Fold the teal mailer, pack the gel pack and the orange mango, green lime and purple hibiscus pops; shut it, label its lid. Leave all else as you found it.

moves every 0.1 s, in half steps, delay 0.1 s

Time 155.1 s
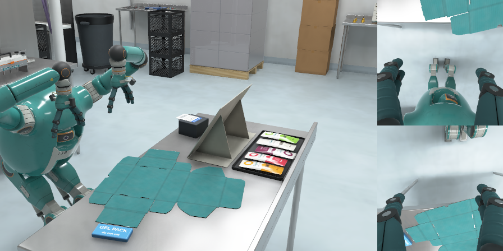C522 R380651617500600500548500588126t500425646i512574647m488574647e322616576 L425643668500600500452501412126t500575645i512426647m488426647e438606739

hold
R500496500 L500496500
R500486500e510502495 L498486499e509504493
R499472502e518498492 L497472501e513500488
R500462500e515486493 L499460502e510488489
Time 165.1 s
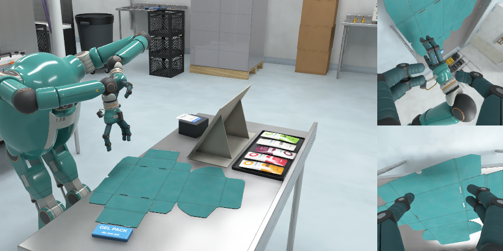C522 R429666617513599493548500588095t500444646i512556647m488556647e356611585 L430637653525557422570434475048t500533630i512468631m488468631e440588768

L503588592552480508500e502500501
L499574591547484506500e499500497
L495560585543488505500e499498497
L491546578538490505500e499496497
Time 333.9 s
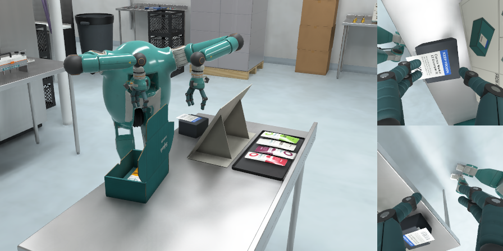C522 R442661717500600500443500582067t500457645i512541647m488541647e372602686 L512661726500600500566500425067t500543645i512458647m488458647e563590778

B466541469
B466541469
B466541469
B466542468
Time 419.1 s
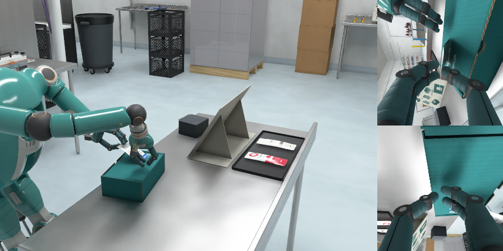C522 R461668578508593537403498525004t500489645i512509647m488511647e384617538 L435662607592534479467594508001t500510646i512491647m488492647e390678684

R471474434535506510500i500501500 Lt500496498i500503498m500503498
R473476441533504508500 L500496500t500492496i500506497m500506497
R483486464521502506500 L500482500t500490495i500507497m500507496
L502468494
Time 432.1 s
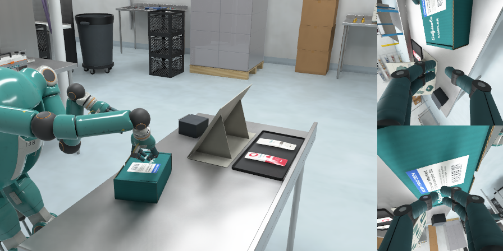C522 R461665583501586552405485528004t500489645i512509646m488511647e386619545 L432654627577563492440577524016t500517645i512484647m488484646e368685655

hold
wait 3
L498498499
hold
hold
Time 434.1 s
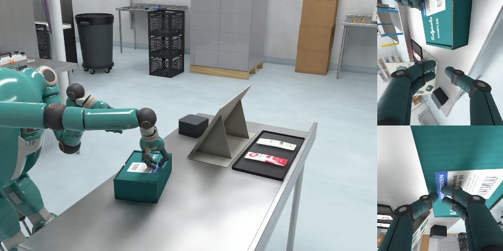C522 R471673583511592536402505517004t500489645i512510646m488511647e390617562 L432654627577563492440577524016t500517645i512484647m488484646e368685655

R503498499
R501486498
R500464500i500501501
R500452500
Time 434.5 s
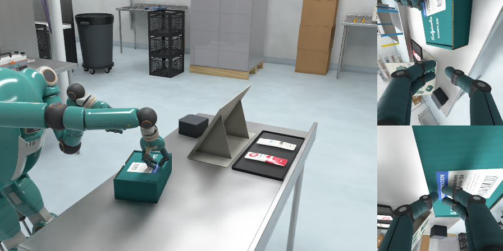C522 R472672582511593536402505518005t500489645i512511646m488511647e390617562 L432654627577563492440576524016t500517645i512484647m488484646e368685655

R499468502i500499500
R499490502
hold
hold
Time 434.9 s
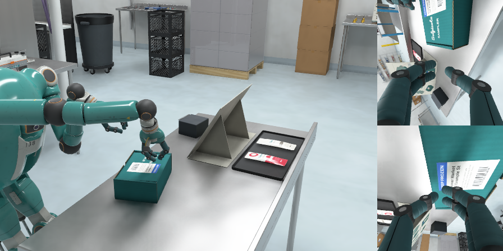C522 R472665583511593536402505518005t500489645i512511647m488511647e390613563 L432653627577563492440577524016t500517645i512484647m488484646e368685655

R489492479t500496500i500504500m500504500 Lt500504501i500495500m500495501
R476482459t500487500i500512500m500512500 Lt500507501i500493500m500493501
R469478444t500488500i500512500 Lt500506500i500493500
R466476441500500500500 Lm500496500
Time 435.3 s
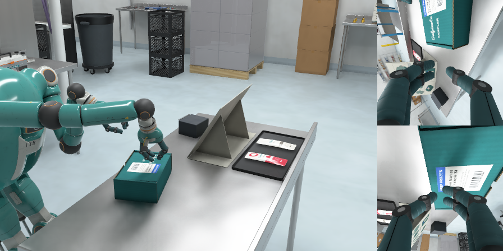C522 R469663578511593536402505518013t500484645i512514647m488515647e388613551 L432653627577563492440577524022t500520646i512481647m488481647e368685655

R463470433
R460468430
R458468427e459482432
R458470427
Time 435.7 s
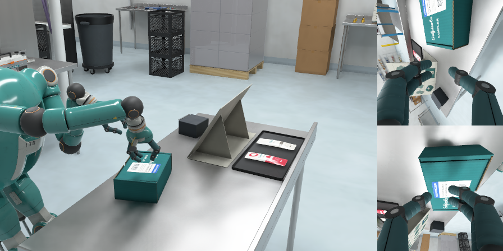C522 R461657564512593536402506518030t500476645i512523647m488522647e381612533 L432653627577563492440577524030t500524645i512477647m488477647e368685655

R458468427
R458470429
R463470433
R476482459
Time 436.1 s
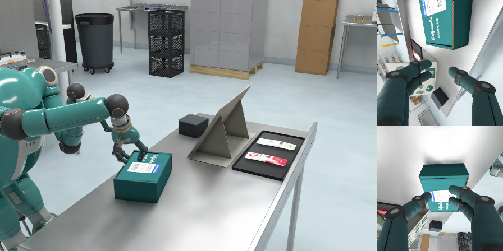C522 R453651550512593536402505518030t500476645i512523647m488523647e372608521 L432654627577563492440576524030t500524645i512477647m488477647e368685655

R492494486
hold
hold
hold
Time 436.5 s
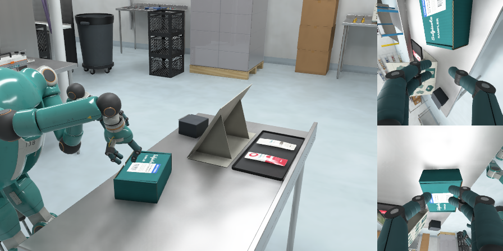C522 R449647543511593536402505518030t500476645i512523647m488523647e369607518 L432654627577563492440577524030t500524645i512477647m488477647e368685655

hold
hold
hold
hold
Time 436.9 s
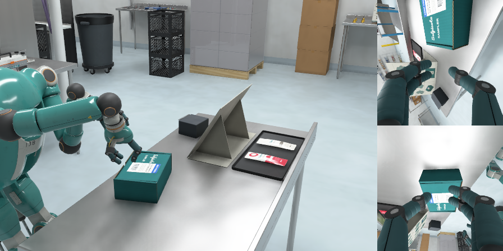C522 R449647543511593536402505518030t500476645i512523647m488523647e369607518 L432654627577563492440577524030t500524645i512477647m488477647e368685655

hold
hold
hold
hold
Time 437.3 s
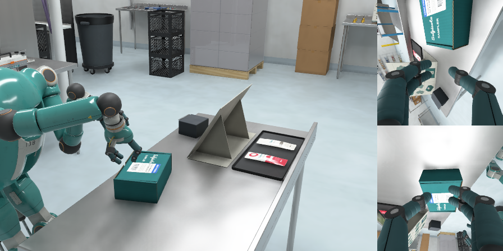C522 R449647543511593536402505518030t500476645i512523647m488523647e370607518 L432654627577563492440577524030t500524645i512477647m488477647e368685655

done
